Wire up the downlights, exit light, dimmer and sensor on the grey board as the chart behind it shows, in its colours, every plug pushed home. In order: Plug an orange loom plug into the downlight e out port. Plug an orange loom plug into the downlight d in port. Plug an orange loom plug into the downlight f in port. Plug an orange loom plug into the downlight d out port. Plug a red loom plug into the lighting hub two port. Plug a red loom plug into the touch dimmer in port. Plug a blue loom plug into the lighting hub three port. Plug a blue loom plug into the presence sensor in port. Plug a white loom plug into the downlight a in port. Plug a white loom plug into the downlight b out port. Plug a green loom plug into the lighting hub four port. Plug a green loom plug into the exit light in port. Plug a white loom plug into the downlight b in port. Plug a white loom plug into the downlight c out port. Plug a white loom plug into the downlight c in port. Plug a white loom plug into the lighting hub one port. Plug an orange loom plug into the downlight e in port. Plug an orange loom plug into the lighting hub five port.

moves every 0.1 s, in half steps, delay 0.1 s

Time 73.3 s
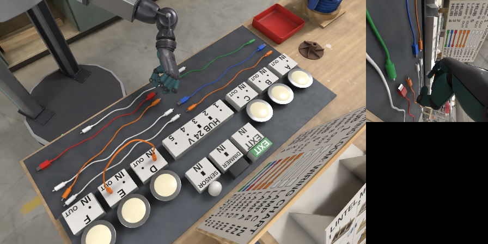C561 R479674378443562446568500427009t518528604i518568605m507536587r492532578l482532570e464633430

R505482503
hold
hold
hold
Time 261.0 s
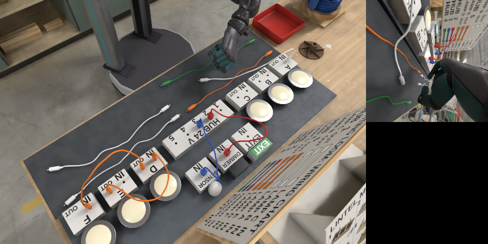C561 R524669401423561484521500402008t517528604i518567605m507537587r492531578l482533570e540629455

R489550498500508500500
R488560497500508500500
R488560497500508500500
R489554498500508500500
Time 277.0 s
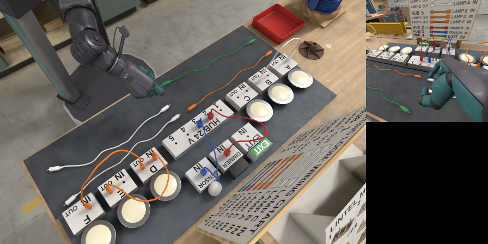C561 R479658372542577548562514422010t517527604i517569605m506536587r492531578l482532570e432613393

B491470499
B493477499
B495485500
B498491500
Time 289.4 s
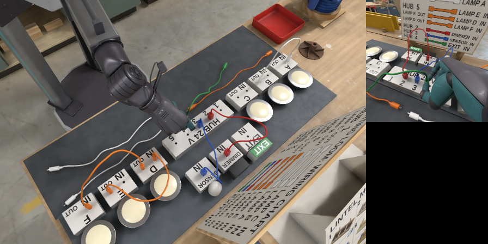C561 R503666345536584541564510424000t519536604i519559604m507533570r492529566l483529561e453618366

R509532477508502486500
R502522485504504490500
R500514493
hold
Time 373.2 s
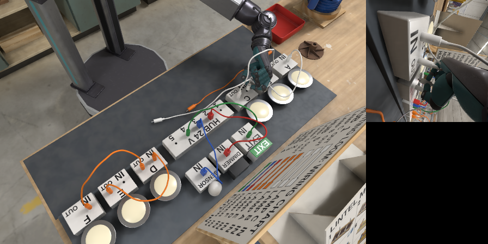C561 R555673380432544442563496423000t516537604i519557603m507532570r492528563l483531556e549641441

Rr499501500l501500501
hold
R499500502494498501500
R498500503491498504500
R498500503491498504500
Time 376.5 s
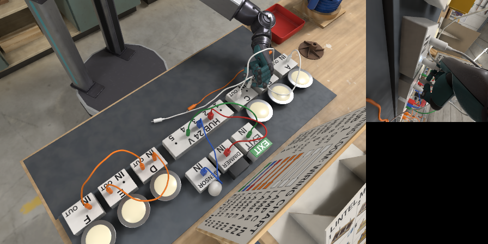C561 R556673383431533436568501427000t515537604i519557603m507532569r493529563l483531556e549644444

R499508497t502514490i503487491
R499508497t502516489i503485490l501500501
R498508499t503518487i504484488
R498508499t503520485i504482486
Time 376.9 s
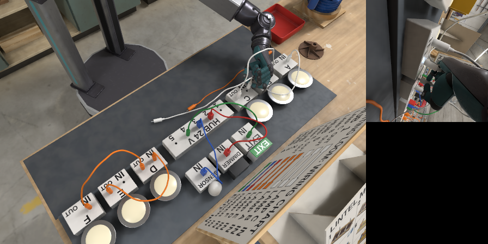C561 R556674383431534436568502427000t515537604i519557603m507532569r493529563l483531556e549645444

hold
Rt504519486
hold
hold
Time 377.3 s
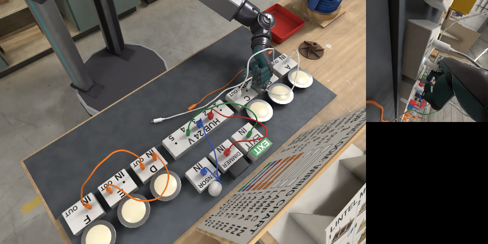C561 R556674383431534436568502427000t514538604i519557603m507532569r493529563l483531556e549645444

hold
R499506497
R499502497
R499498497
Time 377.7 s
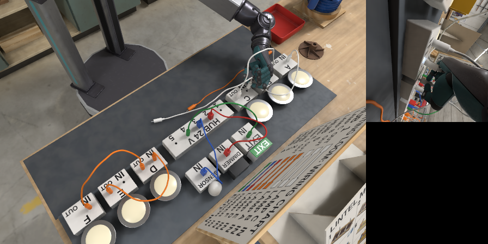C561 R556674383431534436568502427000t514537604i519557603m507532569r493529563l483531556e549645444

R499492497
R498490499
R498494499t503518487i503485488
Rt502513491i502488492l501500500
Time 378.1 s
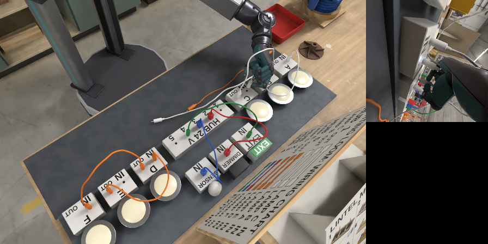C561 R556673383431534436568502427000t515537605i520556603m507532569r493529563l483531556e549644444

Rt501509494i501492495
hold
hold
Rl500500501
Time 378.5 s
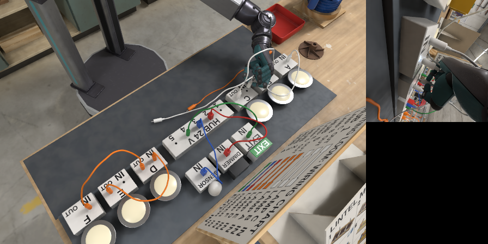C561 R556673383431533436568502427000t514537605i519557603m507532569r493529563l483531556e549644444

hold
R499500494497500501500
R496500491494500499500
R496502488492500497500
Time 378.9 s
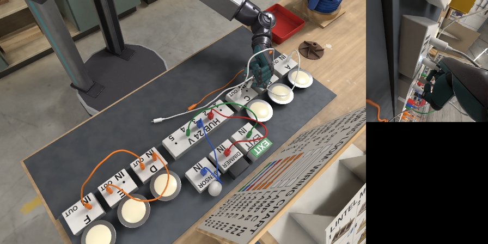C561 R556672382430532436568501427000t514537605i519557603m507532569r493529563l483531556e549644444

R496502488491498499500
R497502489491498499500
R496502491494500499500t502511492i502490493
R497504493t503513491i503488492
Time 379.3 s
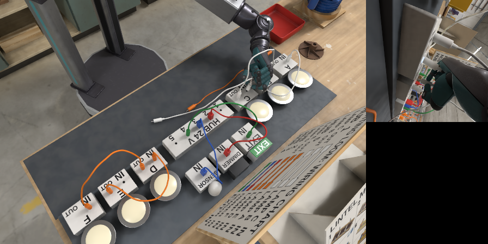C561 R555673380431529434568495427000t514537605i519557603m507532569r493529563l483531556e549647443

R498506496t503515489i502487491
R498508499t503517487i501486490
R498510499t503519486i503484488
R499510497t504520485i503483487
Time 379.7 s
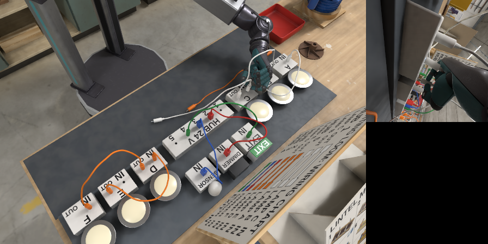C561 R555673380431530434568495427000t515537605i520557603m507532569r493529563l483531556e548648443

R499510497
hold
R498508499
hold
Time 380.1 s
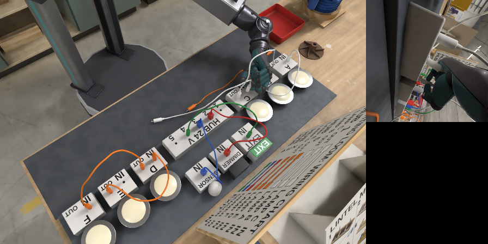C561 R555674380431530434568495427000t514537605i520557603m507532569r493529563l483531556e549648443

hold
R499504497
R499498497
R498494499
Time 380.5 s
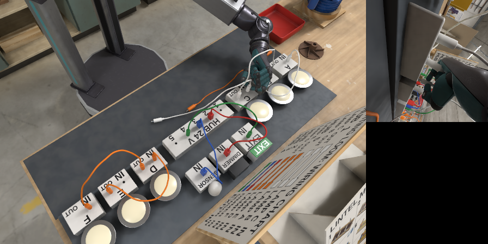C561 R555674380431530434568495427000t514537605i520557603m507532569r493529563l483531556e549648443

R498492499
hold
hold
Rt504518486i503485489
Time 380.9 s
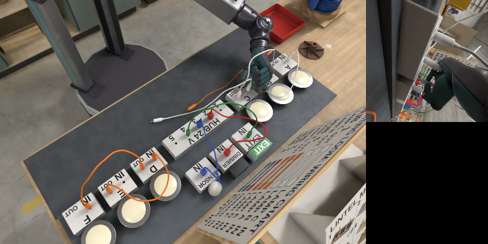C561 R555673380431529434568495427000t514537605i520556603m507532569r493529563l483531556e548647443

Rt503514490i502489493l501500500
Rt502509493i501492495
hold
hold
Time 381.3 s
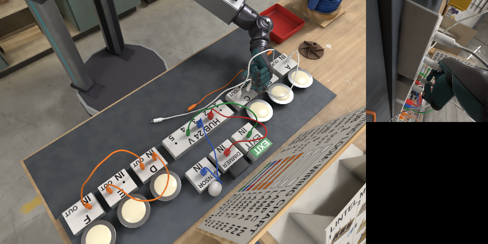C561 R555673380431529434568495427000t514537605i519557603m507532569r493529563l483531556e548647443

R497500501497498501500l501500501
R496500502494498501500
R494500501494500501500t502511492i502490494
R494502501496500502500t503513490i503488492
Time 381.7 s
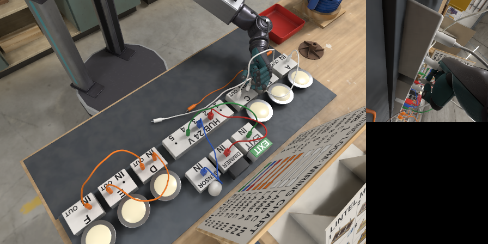C561 R554672380431527433568494427000t515537604i519557603m507532569r493529563l483531556e548648443

R497504501t503515489i503487491
R498506499t503517488i503485490
R498508499t504519486i504484488
R498510499t504520485i504483487
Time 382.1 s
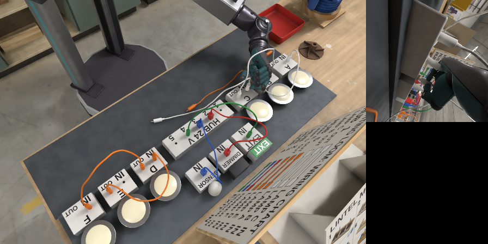C561 R554673380431526433568493427000t515537604i519557603m507532569r493529563l483531556e548649444

R498510499
R498508499
R497506498
hold
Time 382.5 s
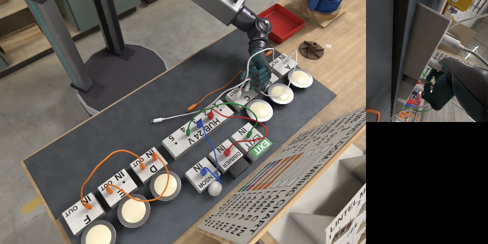C561 R554674380431526433568493427000t515537604i519557603m507532569r493529563l483531556e548650444

hold
R498506499
R498504499
R498500499
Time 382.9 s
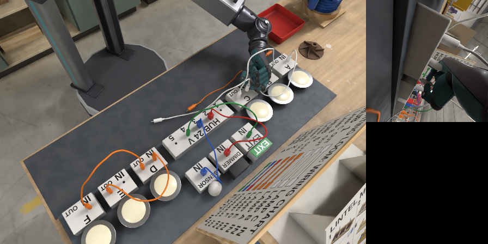C561 R554674380431527433568493427000t515537605i519557603m507532569r493529563l483531556e548650444

R498496499
R497492498
R497492498
hold
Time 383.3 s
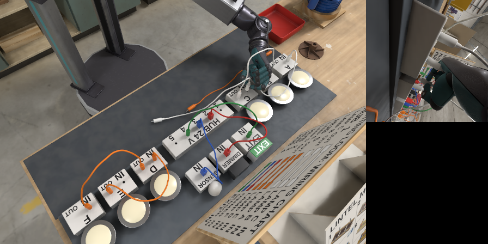C561 R554673380431526433568493427000t515537605i519557603m507532569r493529563l483531556e548649444

R498498499
hold
hold
R503500499499498502500
R506500501
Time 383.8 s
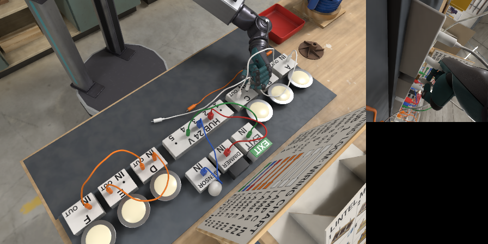C561 R554672380430525433568493427000t515537605i519557603m507532569r493529563l483531556e548649444

R507502504499498502500
R507502504t502518486i503484488
R505502503499498502500t501514490i502488492r499500499
R503500502t501509493i502492495l500501500
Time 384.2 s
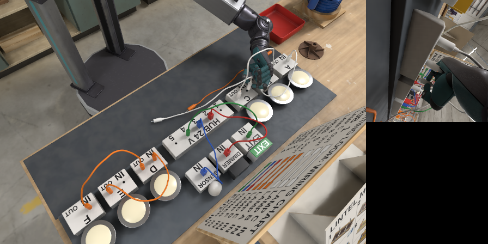C561 R556672381431524432569494428000t515537605i520557603m507532569r493529563l483531556e549650445

R503502499i501492495
R503504499
R501508498l501500501
R500508500
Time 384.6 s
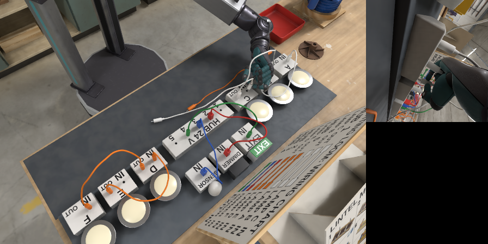C561 R556673382431523432569494428000t515537604i521557603m507532569r492529563l482531556e550650445

R498506499
R498506499t502510493i500491495
R499506497t503512491i501489493
R501506498t503514490i502487491l501500501
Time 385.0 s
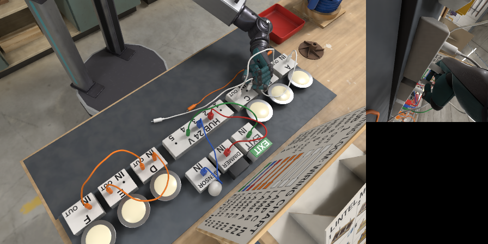C561 R556674382431523431569494428000t514538604i519557604m507532569r492529563l483531556e550651445

Rt504516489i504485490
Rt504517487i504483488
Rt505519485i504482486
hold
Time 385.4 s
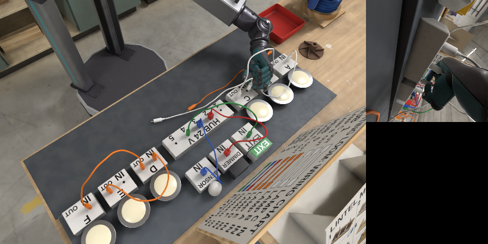C561 R556674382431524432569494428000t514538604i519557604m507532569r492529563l483531556e550651445

R499504497
R499500497t505519486
R499496497
R499492497
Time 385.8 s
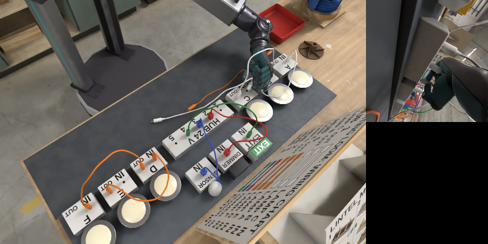C561 R556674382431524432569494428000t514538604i520557603m507532569r492529563l483531556e550651445

R499488497t503516489i503486490
Rt502511492i502490494l501500500
Rt502509494i502492495
R500500500
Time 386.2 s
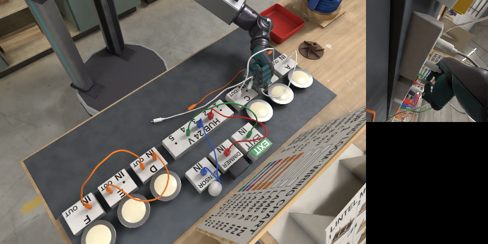C561 R556672382431523432569494428000t514537605i519557603m507532569r492529563l483531556e550650445

Rl501500501
hold
Rt502509493i499493496
hold
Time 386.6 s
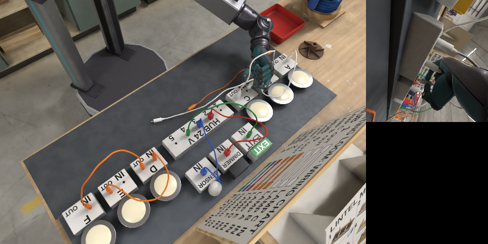C561 R556672382431523432569494428000t515537605i522556603m507532569r492529563l483531556e550650445

hold
R498500496503500495500
R497500493508500491500
R497500493509500489500
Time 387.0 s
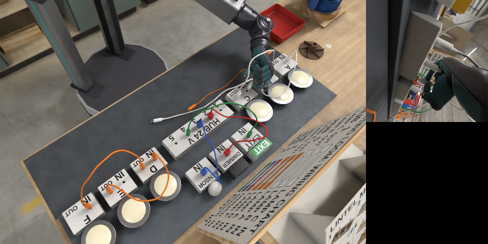C561 R556672381431526432569493428000t515537605i521557603m507532569r492529563l483531556e549649445

R499502494505500491500
R499502497503500495500
R499504497
R499506497
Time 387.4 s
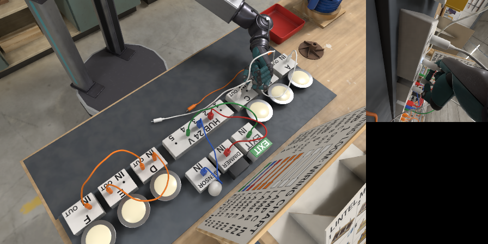C561 R556673381433532433569493428000t515537605i521557603m507532569r492529563l483531556e548647444

R500508500
R500508500
R498508499t502511493i499492495
R499508497t503513491i500490493
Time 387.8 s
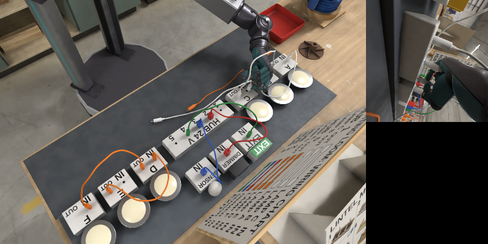C561 R556674381433532433569493428000t515537605i521557603m507532569r492529563l483531556e548647444

Rt504514490i502487492
Rt504516488i503485490
Rt504518487i503484488
Rt505520485i504482486
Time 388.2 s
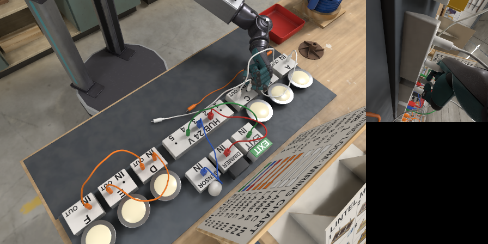C561 R556674381433533433569493428000t515538604i519557604m507532569r492529563l483531556e548648444

hold
hold
hold
R499500497
